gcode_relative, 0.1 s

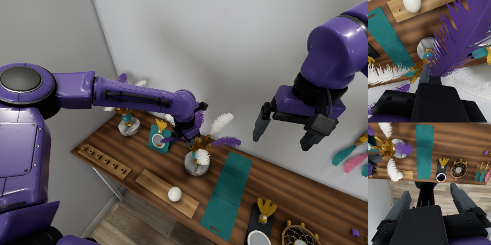R 401 -139 447, 0 0 -100, 0 -100 0, 94. L 504 91 225, 11 -11 -99, 70 71 0, 5. Base. Camera 128 19 741, 66 17 -73, 24 -97 0

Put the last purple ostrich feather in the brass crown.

T2 G91 G1 X0.3 Y-0.9 Z-1.5 A0.0 B0.0 C0.0 S5.5
